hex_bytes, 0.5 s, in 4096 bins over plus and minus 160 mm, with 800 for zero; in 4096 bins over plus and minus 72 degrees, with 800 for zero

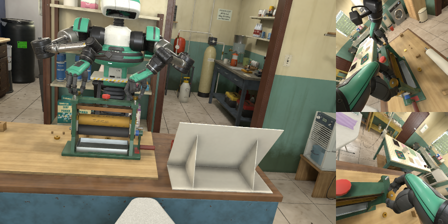R -350 352 1211, 0 100 -1, -47 -1 -88, 19, tips 16 30 124, 23 62 124, 6 65 124, -10 40 64, -21 39 57. L -103 352 1240, 0 100 0, 97 1 24, 20, tips 16 -29 124, 24 -64 125, 6 -64 124, -10 -40 63, -21 -39 57. Base. Camera 630, 4 31 95, 99 -12 0

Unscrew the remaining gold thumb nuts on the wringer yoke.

7FC7FB80B8027F41DAF737F281D7FB7FE7F37FA7FF7EE7F78017FF7D68018067DB8067FD8077F58041DAF3280D7F58078028138028018138028027FB7C27FF7FA7DC800800800
